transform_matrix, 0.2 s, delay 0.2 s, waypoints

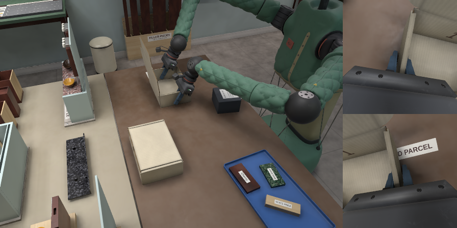R 882 -150 27, 50 1 -87, 2 -100 0, 15. L 870 96 27, 50 1 -87, 1 -100 0, 15. Base. Camera 1162 1108 845, -19 -73 -65, -96 28 -2
right matrix: 0.867 0.016 0.499 0.882 0.014 -1.000 0.008 -0.150 0.499 0.000 -0.867 0.027; gripper: 0.015
left matrix: 0.867 0.011 0.498 0.870 0.008 -1.000 0.008 0.096 0.498 -0.003 -0.867 0.027; gripper: 0.015
base: 0.000 0.000 0.000

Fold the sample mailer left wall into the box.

right matrix: 0.868 0.024 0.497 0.883 0.020 -1.000 0.014 -0.156 0.497 -0.003 -0.868 0.007; gripper: 0.013
left matrix: 0.864 0.012 0.503 0.870 0.014 -1.000 -0.001 0.103 0.503 0.008 -0.864 -0.002; gripper: 0.013
